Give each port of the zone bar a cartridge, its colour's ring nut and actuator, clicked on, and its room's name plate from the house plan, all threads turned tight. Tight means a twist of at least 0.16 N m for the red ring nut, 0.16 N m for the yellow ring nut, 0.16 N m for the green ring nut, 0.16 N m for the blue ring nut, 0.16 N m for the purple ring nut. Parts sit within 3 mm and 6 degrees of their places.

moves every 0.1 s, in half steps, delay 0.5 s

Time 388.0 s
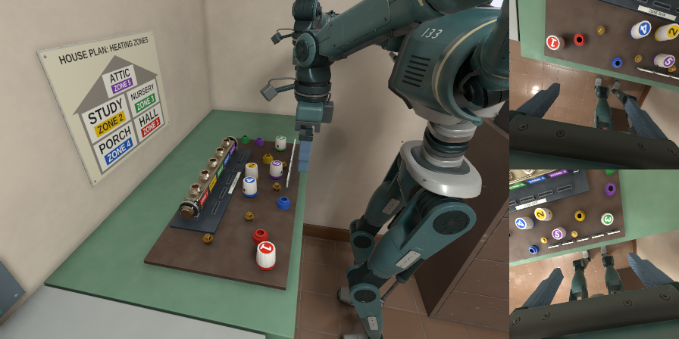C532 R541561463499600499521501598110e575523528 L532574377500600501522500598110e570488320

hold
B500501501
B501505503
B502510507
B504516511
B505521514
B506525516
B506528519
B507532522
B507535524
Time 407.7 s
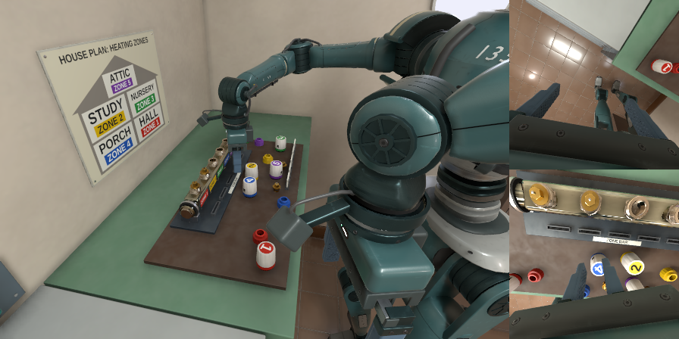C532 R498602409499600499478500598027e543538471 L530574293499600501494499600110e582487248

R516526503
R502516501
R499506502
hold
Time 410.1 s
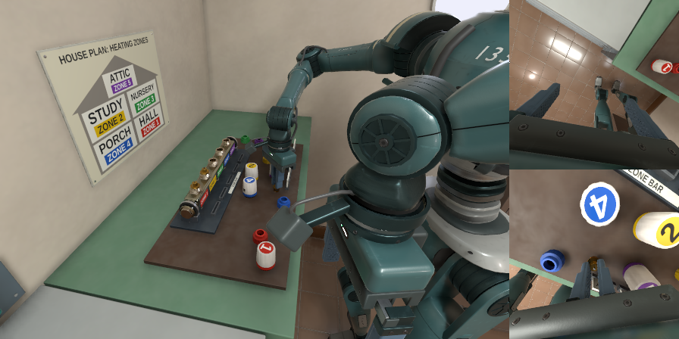C532 R522621414499600500454500589012e553544480 L530574293499600500494499600110e582488248

R443436516500520500500
R424432520500536500500
R413432523500550500500
R409440524500560500500e475476480
R405444523500564500500e470476474
R400454523502556501500e466482466
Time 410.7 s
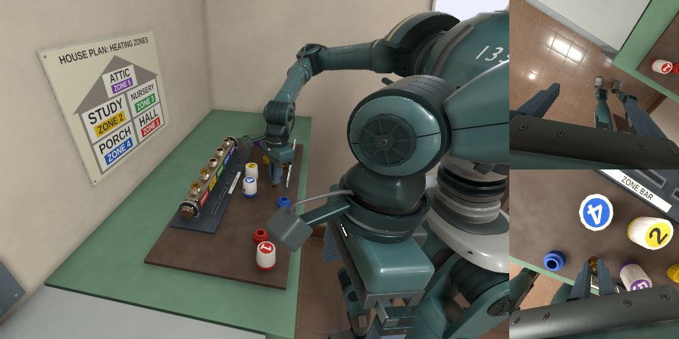C532 R517614415499600500457500590012e552541480 L530574293499600500494499600110e582488248

R396466524502544501500e464490460
R400482523500528500500e464492455
R412498521499512502500
R438510516501502503500
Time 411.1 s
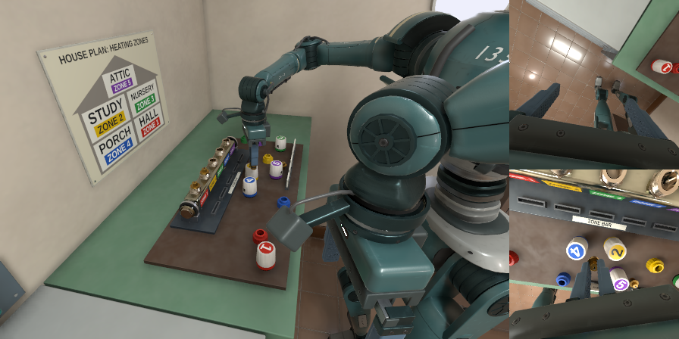C532 R499600420500600499493501600012e547535476 L530574293499600500494500600110e582487248

R470520507
R491522501
hold
hold
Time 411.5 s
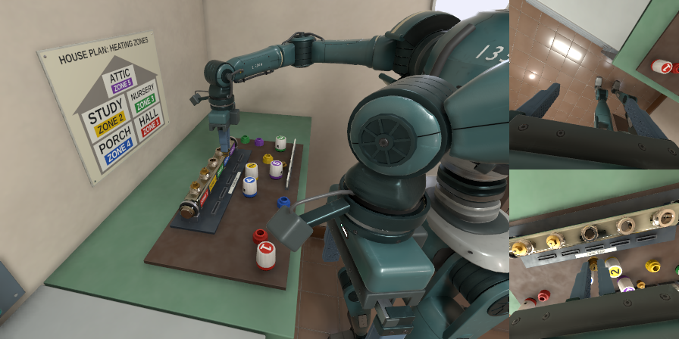C532 R478594425501600499521501598012e539534467 L530574293499600500494500600110e582488248

hold
hold
R499504502
R500510500
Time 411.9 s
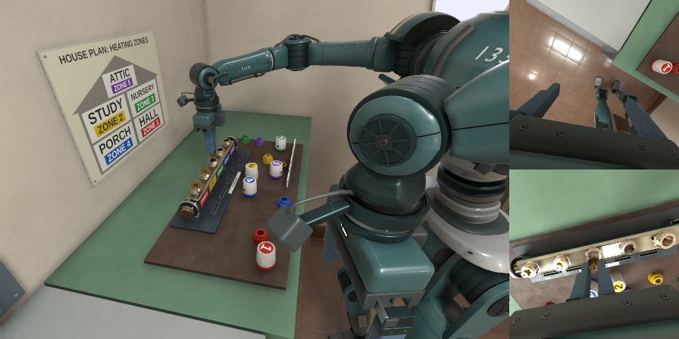C532 R472597426500600500522501598012e537535464 L530574293499600500494500600110e582488248

R500516500
R500518500
R500520500
R500522500
R500530500
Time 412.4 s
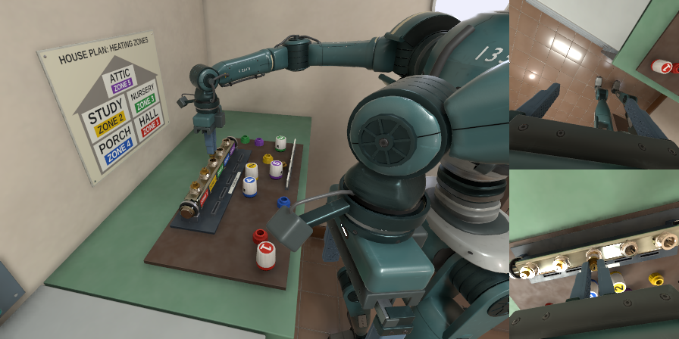C532 R472598427500600500521500598012e538536464 L530574293499600500494499600110e582488248

R500536500
R500538500
R500536500
hold
